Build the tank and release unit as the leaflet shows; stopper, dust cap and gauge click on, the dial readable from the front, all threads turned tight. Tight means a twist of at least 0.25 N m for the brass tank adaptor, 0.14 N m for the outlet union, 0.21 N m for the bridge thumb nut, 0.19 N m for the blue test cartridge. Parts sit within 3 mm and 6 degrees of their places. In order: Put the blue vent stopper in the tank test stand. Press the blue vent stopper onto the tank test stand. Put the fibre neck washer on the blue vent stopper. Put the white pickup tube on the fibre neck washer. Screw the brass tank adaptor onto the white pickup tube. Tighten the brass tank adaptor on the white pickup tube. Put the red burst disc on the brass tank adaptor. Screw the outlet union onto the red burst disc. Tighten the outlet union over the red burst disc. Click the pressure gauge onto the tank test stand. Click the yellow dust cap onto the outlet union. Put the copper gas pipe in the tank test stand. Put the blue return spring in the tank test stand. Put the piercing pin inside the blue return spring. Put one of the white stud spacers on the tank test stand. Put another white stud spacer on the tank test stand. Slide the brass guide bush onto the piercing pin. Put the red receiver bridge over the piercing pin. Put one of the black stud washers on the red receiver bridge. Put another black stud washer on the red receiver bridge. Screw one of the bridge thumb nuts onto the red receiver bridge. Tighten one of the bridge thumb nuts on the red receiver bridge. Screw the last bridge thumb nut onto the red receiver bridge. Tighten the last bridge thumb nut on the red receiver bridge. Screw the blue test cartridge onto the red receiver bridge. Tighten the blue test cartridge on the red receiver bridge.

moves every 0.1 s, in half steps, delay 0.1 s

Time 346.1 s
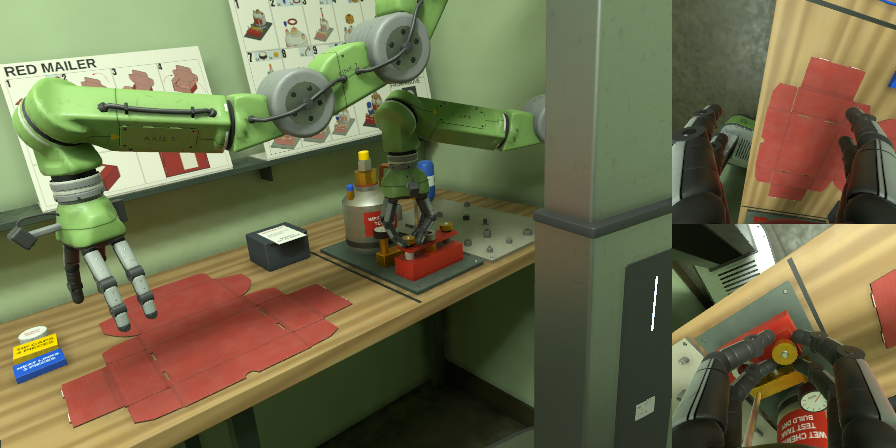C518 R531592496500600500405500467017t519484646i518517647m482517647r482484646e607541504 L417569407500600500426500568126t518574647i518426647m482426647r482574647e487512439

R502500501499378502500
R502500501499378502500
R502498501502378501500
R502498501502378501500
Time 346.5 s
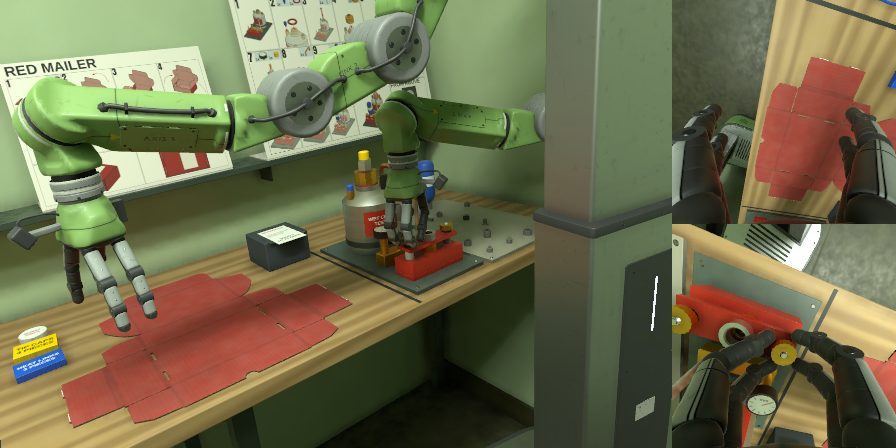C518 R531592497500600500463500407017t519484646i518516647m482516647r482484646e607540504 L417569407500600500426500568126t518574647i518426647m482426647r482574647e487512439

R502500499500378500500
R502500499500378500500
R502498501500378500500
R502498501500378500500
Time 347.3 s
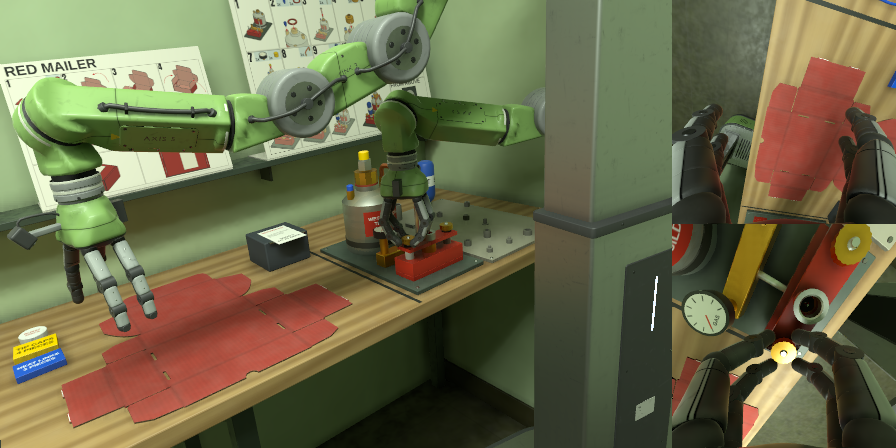C518 R531592497500600499598500478017t519484646i518516647m482516647r482484646e607537504 L417569407500600500426500568126t518574647i518426647m482426647r482574647e487512439

R502500499502378501500
R502498501501378502500
R502498501499378502500
R502498501500378500500
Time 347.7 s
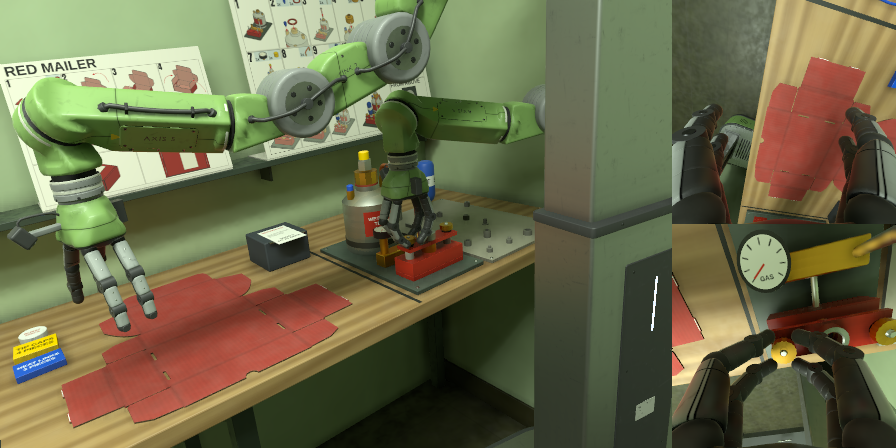C518 R531591496500600500580500561017t519484646i518516647m482516647r482484646e608535504 L417569407500600500426500568126t518574647i518426647m482426647r482574647e487512439

R504500501500380500500
R502500501500378500500
R502500501500378500500
R502498499500378500500
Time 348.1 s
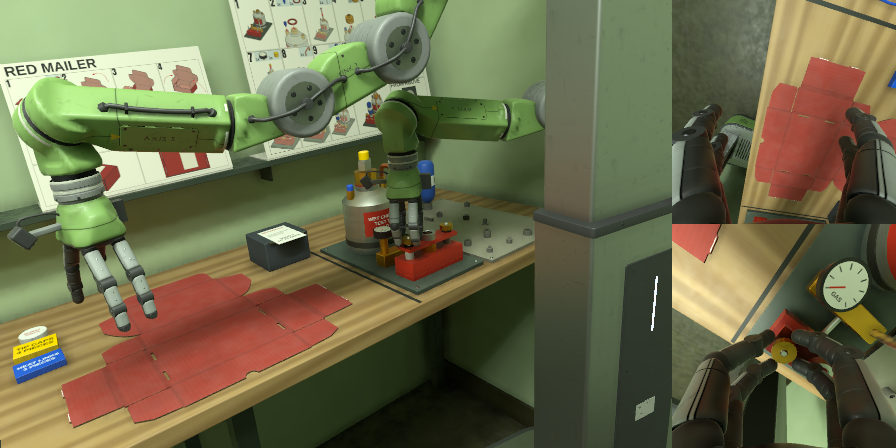C518 R531592497500600500506500600017t519484646i518516647m482516647r482484646e608533504 L417569407500600500426500568126t518574647i518426647m482426647r482574647e487512439

R502498499499378502500
R502498501499378502500
R504500501500404500500
R502498501500450500500
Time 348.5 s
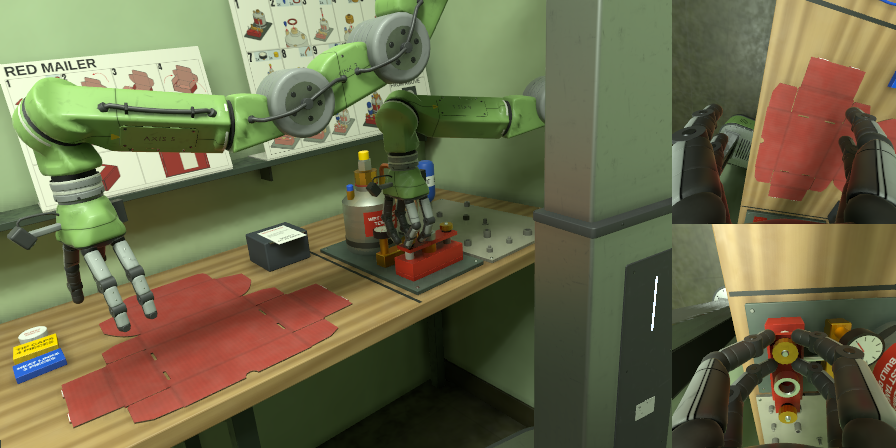C518 R531591497500600500432500573017t519484646i518516647m482516647r482484646e608531504 L417569407500600500426500568126t518574647i518426647m482426647r482574647e487512439

hold
hold
hold
R502500501500502500500t500504500i500495500m500495500r500504500
R502500501500504500500
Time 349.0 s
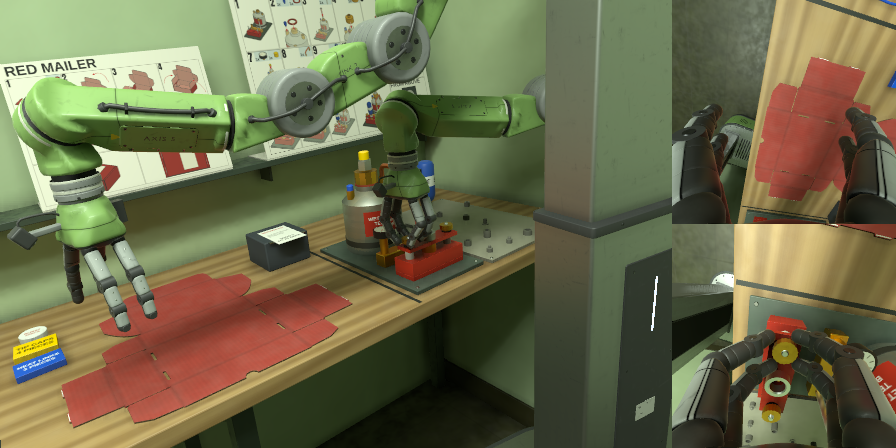C518 R531592497500600500427500569016t519484646i518516647m482516647r482484646e608531504 L417569407500600500426500568126t518574647i518426647m482426647r482574647e487512439

R502500501500504500500t500504500i500495500m500494500r500505500
R502498499500504500500t500504500i500495500m500494500r500505500
R502498499500504500500t500504500i500495500m500494500r500505500
R502498499500504500500t500504500i500500499m500494499r500505500
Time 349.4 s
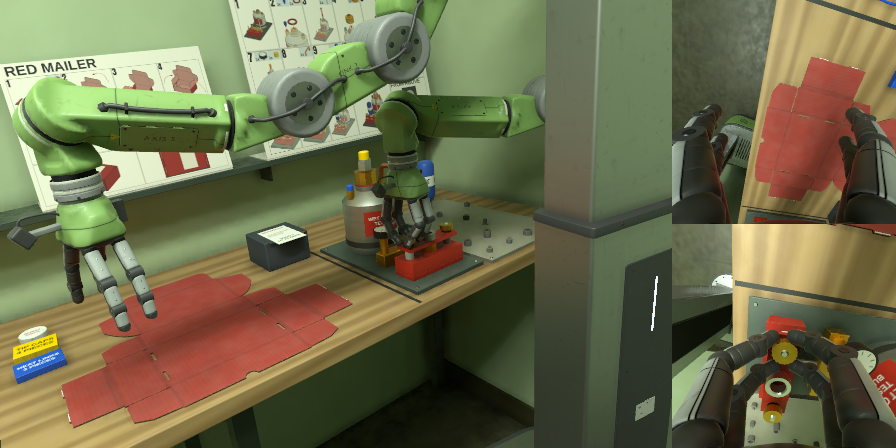C518 R531592497500600500429500571005t519490646i518511647m482510647r482490647e608531504 L417569407500600500426500568126t518574647i518426647m482426647r482574647e487512439

R502500499500504500500t500504500i500500499r500502500
R502500499500512500500t500505500r500500499
R502498501500550500500t500502499i500494498m500494497r500505498
R502498501500592500500t500505497i500488496m500488495r500511496
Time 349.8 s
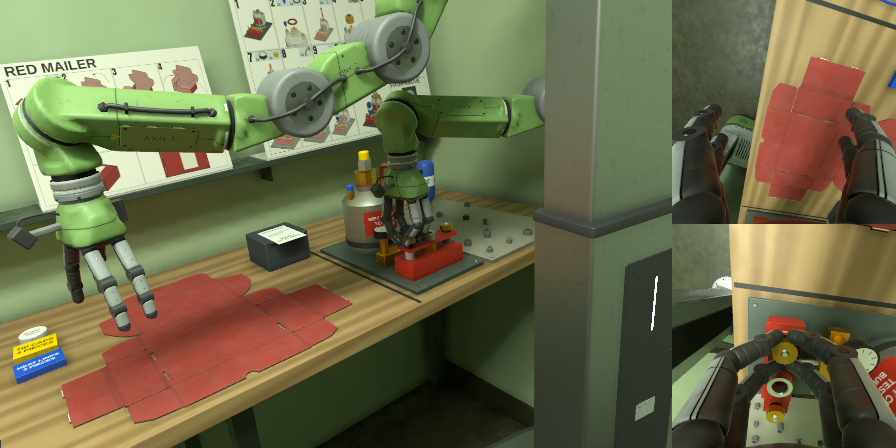C518 R531592496500600500435500576002t519494647i518511647m482508647r482492646e608531504 L417569407500600500426500568126t518574647i518426647m482426647r482574647e487512439

R502498501500616500500t499508495i500483493m500483492r500516493
R502498499500620500500
R502498499500622500500t499508496m500483492r500514493
R502498499500622500500
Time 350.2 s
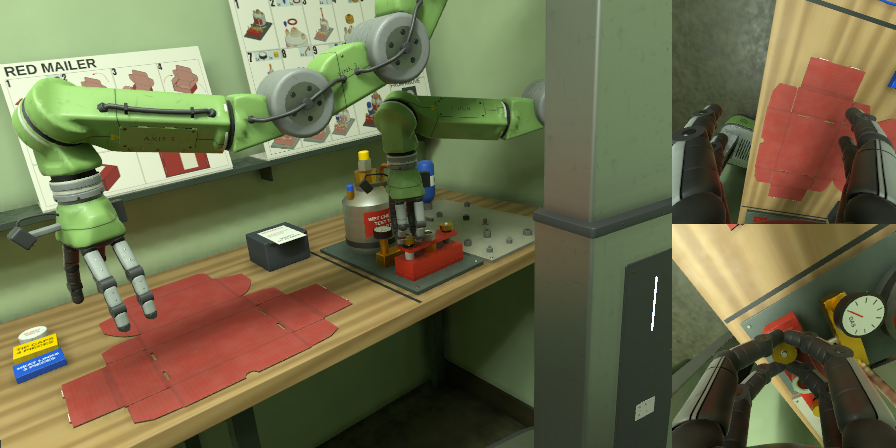C518 R530592497500600500510500600000t519494646i518506646m482507647r482495646e608534504 L417569407500600500426500568126t518574647i518426647m482426647r482574647e487512439

R504498499502622501500
R504498499502622501500
R502498499500622500500
R502498499500622500500
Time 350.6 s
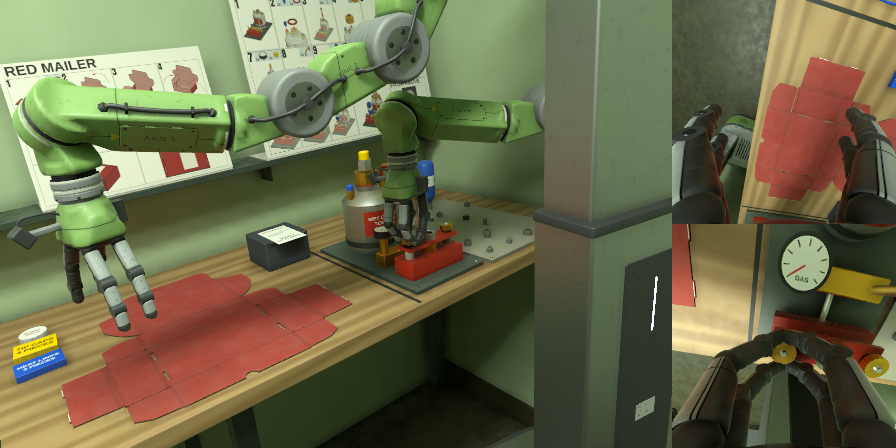C518 R531592497500600500582500557000t519494646i518506645m482506647r482495646e608536504 L417569407500600500426500568126t518574647i518426647m482426647r482574647e487512439

R502498499500620500500
R502498499500622500500
R502498499500622500500
R502498499500622500500
